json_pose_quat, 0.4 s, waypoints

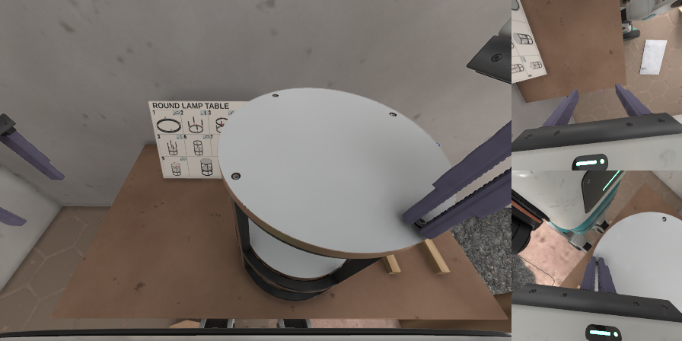R 236 -174 1064, -14 27 -95, 86 52 2, 7. L 348 420 931, 0 0 -100, -100 4 0, 90. Base. Head 0 50. Camera 147 0 1243, 64 0 -77, 0 -100 0
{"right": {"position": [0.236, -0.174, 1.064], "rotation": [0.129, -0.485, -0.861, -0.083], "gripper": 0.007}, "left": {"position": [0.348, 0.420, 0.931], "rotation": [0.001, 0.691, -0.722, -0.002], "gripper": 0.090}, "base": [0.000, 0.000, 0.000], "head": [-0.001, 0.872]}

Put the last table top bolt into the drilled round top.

{"right": {"position": [0.235, -0.174, 1.065], "gripper": 0.020}}
